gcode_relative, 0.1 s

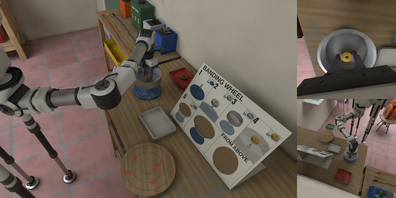R 772 241 104, 0 -1 -100, 55 -83 1, 39. Base. Camera 680 -591 766, 8 70 -71, 99 -12 0

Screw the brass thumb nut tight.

G91 G1 X0.0 Y-0.8 Z0.0 A0.1 B-0.1 C2.0 S38.7
